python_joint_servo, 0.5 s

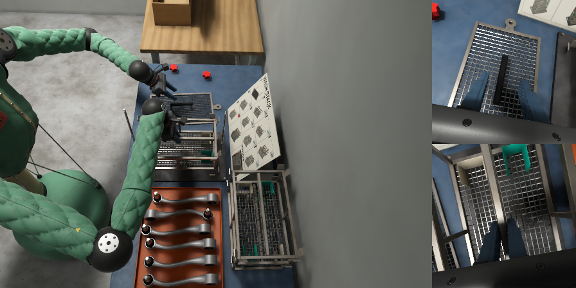R joints 83 30 -92 113 -120 86 87, 739 5 147, 37 -2 -93, -5 -100 0, 12. L joints 30 51 -38 128 -152 83 53, 722 279 120, 67 1 -75, 2 -100 1, 45. Torso joints 602. Base. Camera 784 -694 1221, 9 53 -85, 100 -8 5
right.servo_j([1.450, 0.529, -1.597, 1.968, -2.090, 1.501, 1.520])
right.gripper.move(0.012)
left.servo_j([0.531, 0.896, -0.663, 2.228, -2.650, 1.453, 0.928])
left.gripper.move(0.045)
torso.move(0.602)
base.move(0.000, 0.000, 0.000)

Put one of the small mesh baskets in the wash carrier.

right.servo_j([1.421, 0.525, -1.619, 1.957, -2.136, 1.479, 1.527])
right.gripper.move(0.000)
